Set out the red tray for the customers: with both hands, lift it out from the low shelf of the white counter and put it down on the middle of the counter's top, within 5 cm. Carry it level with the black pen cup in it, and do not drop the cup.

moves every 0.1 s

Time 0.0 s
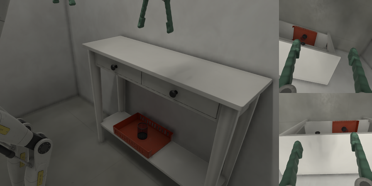C529 R520545465500600500420500560124e493442401 L408531540500600500421500561124e345436575

R500500500500500500460 L500500500500500500460
R499503501500499500460 L501503500499498500460
R497507502501497499460 L503509499498496499460e500504503
R494512504501493498460 L507517498495493498500e499506506
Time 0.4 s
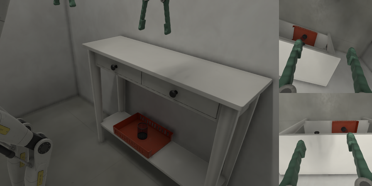C529 R519547466501600501419500559108e493443401 L408533540500600499419501558115e346437575

R491518506501490498460 L510523497493489497460e499515513
R489523508502488497460 L512529497491486496460e499527520
R487528509503486496470 L513533497490485496461
R487529510503485496500 L514534496490485495500
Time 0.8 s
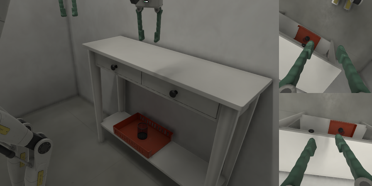C529 R515556469505600503410503544051e495446402 L413545538506599487410511541059e346446582

R487529510503485496500 L514533496490484495500
R486529510503485496500 L513534496490484495500
R485529510503484496500 L514534496490484495500
R486529510503484496500 L514534496490485495500
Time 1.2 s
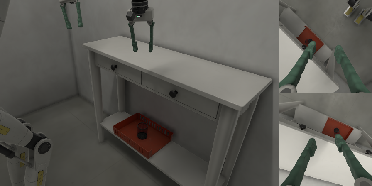C529 R509569473510599508403508523049e498451405 L419559536516595475404521517049e345463591

R486529510503485496500 L514533496490484495500
R486529510503485497500 L514533496490484496500
R486529510503485497500 L514533497490484496500
R486529510503485496500 L515533497490484495500
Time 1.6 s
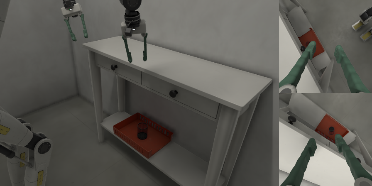C529 R503583478513598515401513498049e501457410 L426575534530589466405527487049e342481596

R486529510503485496500 L514533497490484495500
R486529510503484496500 L514533497490485495500
R486529509503484496500 L514534497490485495500
R486530509503485496500 L514534497490484495500
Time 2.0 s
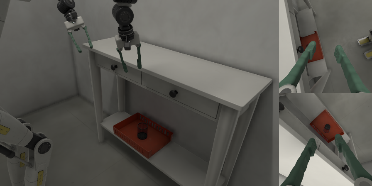C529 R497596482515596522405520476049e504464417 L432590533543581461412529462049e338500599

R486529510503485496500 L514533497490484495500
R485529510503484496500 L514533497490484495500
R485529510503484496500 L514533498491484495500
R486529510503485496500 L514533497491484495500
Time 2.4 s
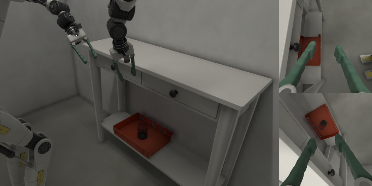C529 R491607486515595528413526458049e507474425 L437602532555574461424526441049e332519597

R486529510503485497500 L514533497490484495500
R487527509503486497500 L514532497490484496500
R489523507502488497500 L513529498491486496500
R491518506502490498500 L511523498493489496500
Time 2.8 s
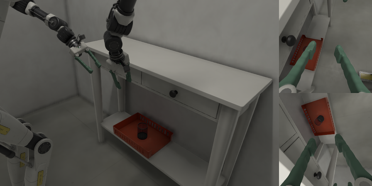C529 R485619491513593534426532441049e508483431 L444617530568564465442519421049e328536591

R493513504502493498500 L507516498495492497500
R496507502501496499500 L504508499498495498500
L502503499
L501501500
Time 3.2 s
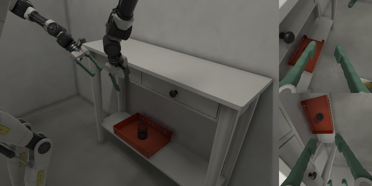C529 R484622492513593536430534438049e508487432 L445620530572562468447518417049e327543587

L500501500500500500500
hold
R500501500 L499501500
R500504500 L499504500
R499508499e501509499 L499508499e498510500
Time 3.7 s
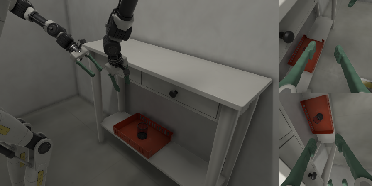C529 R484623492513593536429534438049e508487433 L445621530572562468447518417049e327543587

R499511499e502513497 L500511499e498517500
R500514499e503516497 L499515499e498520501
R500515501e503518498 L501515500499500500500e499520502
R500520500e503522498 L500519499e499524502
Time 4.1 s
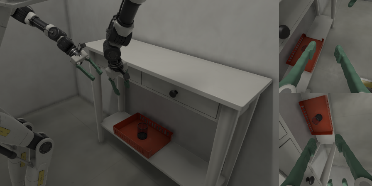C529 R484628491512593535429533438049e509494432 L445627530572562468447518417049e326551587

R500522500e503524499 L500522500e499526501
R501525500500500500500e502525500 L500524500e499527500
R500526500e502526501 L500525500e499527499
R500523500e502524500 L500522500e499525500
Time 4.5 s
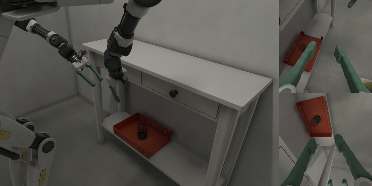C529 R484638491512593535429533438049e510505432 L445637529571562467447517417049e325563587

R500521500e502522499 L500521501e499523501
R500520500e502521499 L500520501e500523501
R500520500e502521499 L500521500e500523501
R500520500e502521500 L501521500e500523500
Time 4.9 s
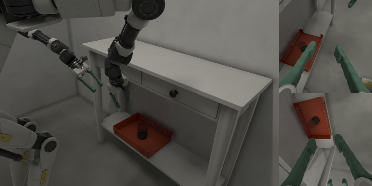C529 R484648491512593535429533437049e511515432 L445647529571562467447517417049e325572588

R500520500e502521500 L501520500e500522500
R500519500e502520499 L500519500e499521501
R501518500e502520499 L500518500e499521502
R501520500e502521500 L500521500e499523501
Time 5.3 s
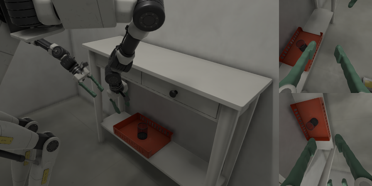C529 R484656491512593535429533437049e512523432 L445654529571562467447517417049e325582588

R500521500e502522501 L500521500e500523501
R499522500e502523501 L500522500e499523501
R499521501e502523500 L500521500e499523501
R500521500e502522500 L500521500e499523501
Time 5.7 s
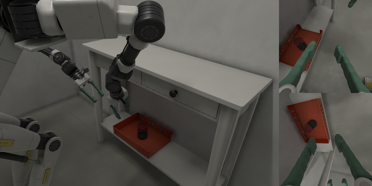C529 R484666491512593535429533437049e513533432 L445665529571562467447517417049e325592588

R500520500e503521500 L500520500e500523502
R500520500e503522500 L500520501e500523503
R500522500e503523500 L500522501e500525502
R501522500e503523500 L500522501e500525502
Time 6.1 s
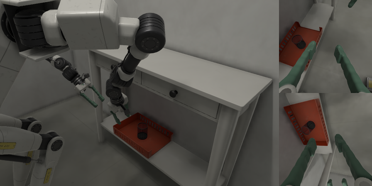C529 R484673491512593535429533437049e514542432 L445672529571562467447517417049e325602589

R501521500e503523499 L500521500e500525502
R500520500e503522499 L500519500e500524503
R500522500e503524500 L500521500e500525502
R500522500e503523500 L500522500e500525502
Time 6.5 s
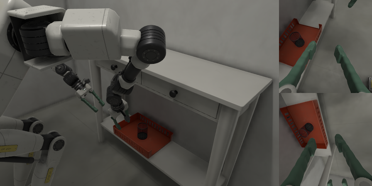C529 R484684491512593535429533437049e515552432 L445683530571562467447517417049e325612590

R500520501e503522500 L500521500e501525503
R500520501e504523499 L501520500e501525503
R500521500e504523499 L500520500e500526503
R500521500e504523499 L500521500e500526503
